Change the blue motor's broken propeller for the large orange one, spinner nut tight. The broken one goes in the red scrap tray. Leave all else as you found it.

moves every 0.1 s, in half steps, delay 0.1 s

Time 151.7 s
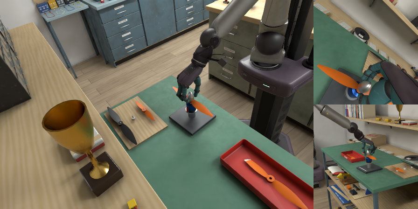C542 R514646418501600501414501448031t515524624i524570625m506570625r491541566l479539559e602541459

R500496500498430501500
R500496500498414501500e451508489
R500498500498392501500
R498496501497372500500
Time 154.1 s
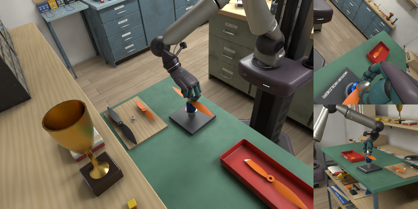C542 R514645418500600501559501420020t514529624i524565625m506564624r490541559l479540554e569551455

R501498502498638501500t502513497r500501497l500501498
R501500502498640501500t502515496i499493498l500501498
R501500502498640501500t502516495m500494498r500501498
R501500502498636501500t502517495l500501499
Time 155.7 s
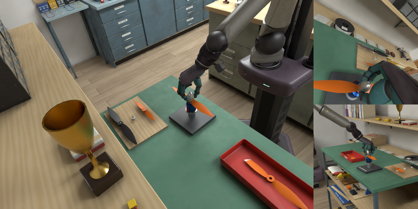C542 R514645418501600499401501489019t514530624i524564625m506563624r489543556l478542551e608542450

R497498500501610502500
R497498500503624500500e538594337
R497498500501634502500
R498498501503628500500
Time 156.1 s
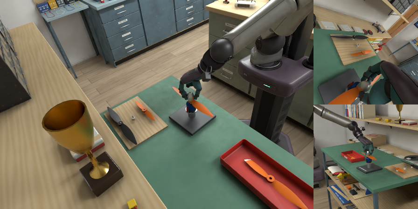C542 R514645418501600499412501548019t514529624i524564625m506563624r489543556l478542551e616552428

R498500501503610500500
R498500501502580499500
R498500501500548500500
hold
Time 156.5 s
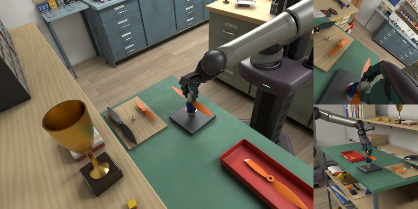C542 R514645418500600500453500588019t513529624i523564625m506563625r489543556l478542551e614566410

hold
hold
hold
R500498503500500500500t505517495i499493498
hold
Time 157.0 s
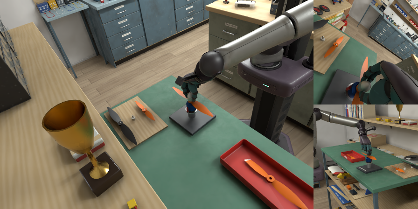C542 R514645418499600500459500591019t513529624i523564625m506563625r489543556l478542551e612568408

hold
R500500503
Rt504515496i499494498m500495498
Rt502507498i500497499m500498499
R497498502500500497500t500499500i500501500m500501500
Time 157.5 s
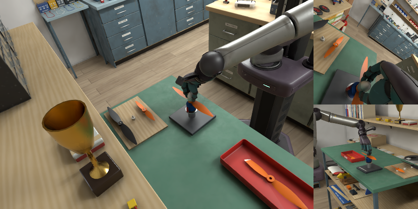C542 R514645418499600500459499591020t514529624i524564625m506563625r489543556l478542551e613568408

Rt500497500i500503500m500503500
Rt500496500i500505500m500505500
Ri500503500
hold
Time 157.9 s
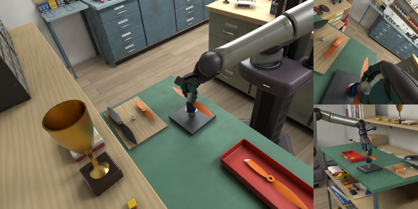C542 R514645418500600500459500591028t513525624i524568625m506567625r489543556l478542551e612568407

Rt501499500i500501500m500502500r500499502l500499502
Rt501499500r500499504l501498503
R501498502500488500500r501497505l501498506
R500498503500470500500i500501500r500499506l500500504
R501498504500454500500r500500504l500500503
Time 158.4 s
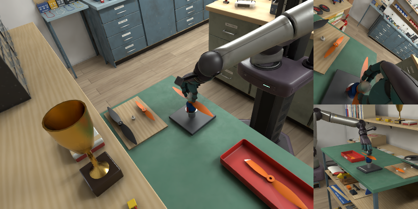C542 R514645418500600500458500591031t514524624i524569625m506570625r490541560l478540554e612568408

R501498504500448500500t501502500i500499500m501499500r500500505l501499503
R501500502500450500500t501504500i500497500m501496500r500500503l501499503
R501502502500456500500t500504500
R501504502500468500500t500504500i500497500m500496500
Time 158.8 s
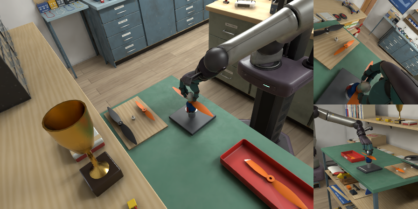C542 R514645418500600500436500576028t515525624i524569625m506568625r490540566l479539559e616563413

Rt500501500i500497500m500496500
Rt500498500i500497500m500496500
Ri500497500m500501500
Rt500499500i500497500
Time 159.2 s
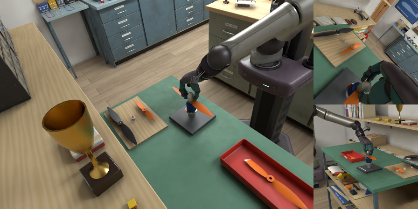C542 R514646418500600501426500567024t515526624i524565625m507565625r490540566l479539560e617560417

Ri500497500
Rt500502500i500501500m500499500
Rt501514497i499495499m499493498r500500498l500500498
Rt502525492i498490496m499488495r500500497l500500497
R500498503500502500500t502524492i498489496l501500497
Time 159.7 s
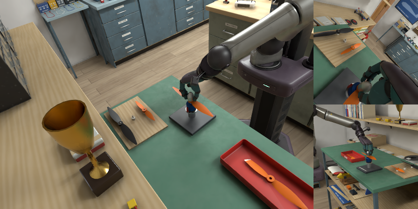C542 R514646418500600501426500567020t515528624i524563625m506565625r490540565l479539559e617560417

R500498503500514500500t502519494i498491497m500491496r500500497l501501497
R500498503498528501500t502520493i499490497m500489496r500500497
R500498503498538501500t502521493l500500498
R500498503500542500500r500500497l500500498
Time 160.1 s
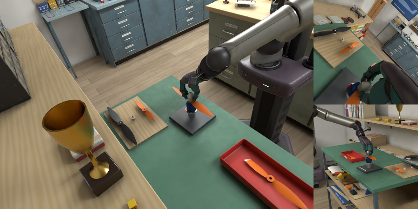C542 R514646417500600500434500575019t514529624i524561625m506565625r490540561l479540555e616562414

R500498503500544500500t503522493i498490497m499488496l500500498
R500498503500544500500m499488495r500501497l500501498
R500498503500544500500t506525491i497489496m499486494l500501498
R500498503500544500500t507528489i497488495m500485493r500501498
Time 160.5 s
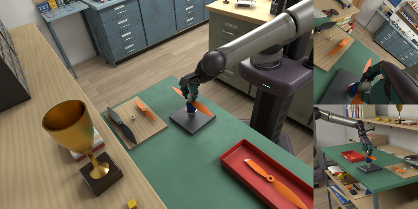C542 R514646417500600501451499587018t512530624i525561625m506564625r490541558l478541553e614566409

R501498504500544500500t508528489i497487495r500501499l500501499
R501498504499544498500t509528489r500501499l500501499
R501498504499544498500t510528489m499484493r500501499
R501498504499546498500
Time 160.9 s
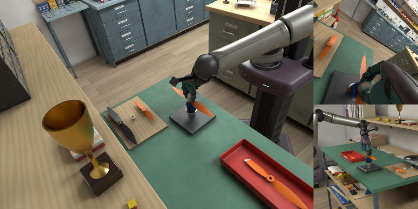C542 R514646417500600501474499597018t510530623i525560624m507565625r490542557l478542551e609571405

R501498504500546500500t512528489r499501499
R501498504500546500500
R502498503500546500500
R502498503500544500500t514529489
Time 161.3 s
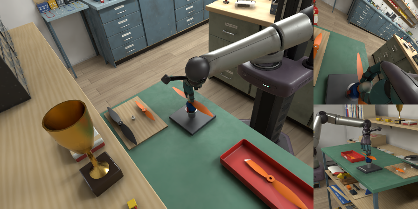C542 R513646418500600501499499600017t509530623i525560624m507565625r490543556l478542551e603575402

R502498503500532500500
Rt516529489
hold
Rt518529488
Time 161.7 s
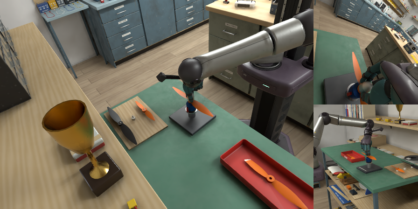C542 R513646418500600501515499599017t508530623i525560624m507565625r490543556l478542551e599578401

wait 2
R500498503500500500500t519529488i496487495
hold
Rt520530487m498483492
hold
R502498503t513518494i497492497m499489496
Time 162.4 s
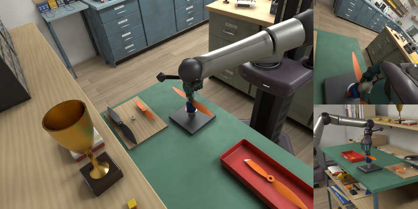C542 R513646418500600501514499599017t510530623i525560625m505565625r490543556l478542551e599578401

Rt502503500i500499500m501498500
R504496505497504500500t500498500i500502500m501502500
Rt500496500i500504500m501504500
Rt501493500i500508500m501508500r500499501l500499501
R501498502500502500500t504493500i499509500m500506500r501497503l500500503
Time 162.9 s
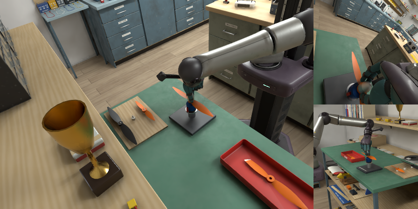C542 R514646418500600500515500599024t509527624i525564625m506568625r490543556l478542551e599578401

Rt505496501m500502500r500498506l500499503
Ri499502501l501498506
Rr500500503l501499503
Rt501501500r500500502l500500503
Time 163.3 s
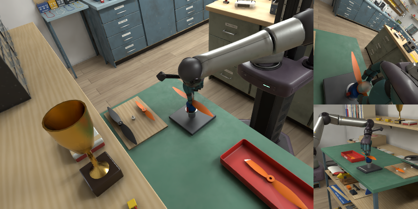C542 R514645418500600500516500599035t514521625i524571626m507571625r490540562l478540556e598578401

Rr500500502l500500502
Rr500500502
Rr500500502
Rr500500502
R500498503t501497500i500503499m500503500r500500502l501499501
R501478504t501492500i500508499m500508500
R501454504498500501500
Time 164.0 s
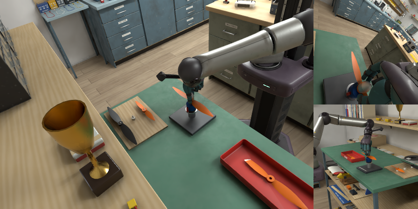C542 R514645418500600500516500599037t515520624i524572625m507573625r490540566l479539559e598578401

R510426510491500512500t500495500
R521406514485500527500
R534400522476500541500
R544404527471500550500
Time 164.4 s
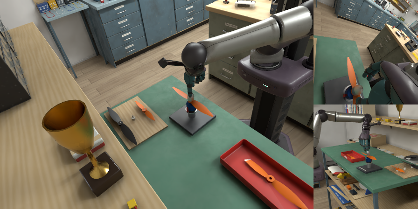C542 R515634418492600496515506599050t515514624i524579625m507579625r490540566l479539559e603572404

R544418527469500552500
R539430528471500548500
R530446522476500538500
R523460517482502529500
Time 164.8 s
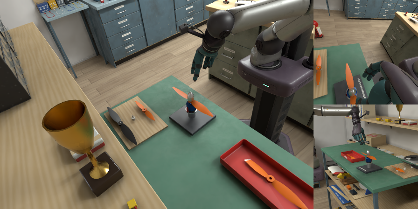C542 R521620422464591479511526596050t515514624i524579625m507579625r490540566l479539559e624561416

R514476512489502519500
hold
R502496503498500504500
hold
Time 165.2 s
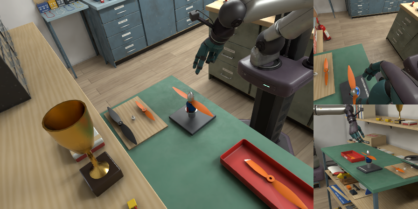C542 R523616423455585474508533594050t515514624i524579625m507579625r490540566l479539559e633560422

hold
hold
hold
hold
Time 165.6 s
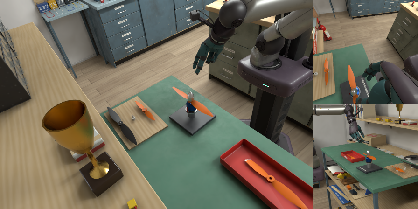C542 R523616423455585474508533594050t515514624i524579625m507579625r490540566l479539559e634560422

hold
hold
hold
hold
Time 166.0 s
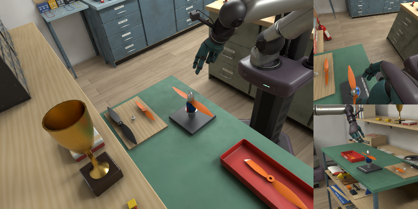C542 R523616423455585474508533594050t515514624i524579625m507579625r490540566l479539559e634560422

done
